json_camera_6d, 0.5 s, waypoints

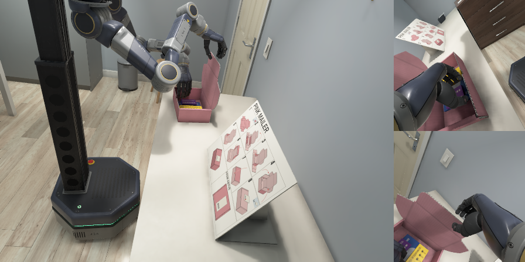R 82 -351 1141, 9 76 64, 93 -29 22, 24, tips 15 28 125, 21 66 126, 4 66 125, -12 67 122, -28 69 109. L -94 -199 1303, -14 85 51, -20 -53 83, 44, tips 15 -17 125, 21 -76 126, 4 -76 125, -13 -77 121, -27 -79 110. Base. Camera 660, 15 -81 -56
{"right": {"position": [0.082, -0.351, 1.141], "rotation": [-0.353, -0.574, 0.739, 0.931, -0.294, 0.216], "gripper": 0.024, "thumb": [0.015, 0.028, 0.125], "index": [0.021, 0.066, 0.126], "middle": [0.004, 0.066, 0.125], "ring": [-0.012, 0.067, 0.122], "little": [-0.028, 0.069, 0.109]}, "left": {"position": [-0.094, -0.199, 1.303], "rotation": [-0.971, -0.014, -0.238, -0.195, -0.528, 0.826], "gripper": 0.044, "thumb": [0.015, -0.017, 0.125], "index": [0.021, -0.076, 0.126], "middle": [0.004, -0.076, 0.125], "ring": [-0.013, -0.077, 0.121], "little": [-0.027, -0.079, 0.110]}, "base": [0.000, 0.000, 0.000]}

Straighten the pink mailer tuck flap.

{"right": {"position": [0.086, -0.343, 1.146], "rotation": [-0.355, -0.574, 0.738, 0.930, -0.294, 0.218], "gripper": 0.022, "thumb": [0.015, 0.031, 0.125], "index": [0.021, 0.064, 0.126], "middle": [0.004, 0.064, 0.125], "ring": [-0.012, 0.064, 0.122], "little": [-0.028, 0.066, 0.109]}, "left": {"position": [-0.100, -0.196, 1.303], "rotation": [-0.972, -0.010, -0.234, -0.195, -0.521, 0.831], "gripper": 0.044, "thumb": [0.015, -0.017, 0.124], "index": [0.020, -0.076, 0.125], "middle": [0.004, -0.076, 0.125], "ring": [-0.013, -0.076, 0.121], "little": [-0.027, -0.079, 0.110]}, "base": [0.000, 0.000, 0.000]}
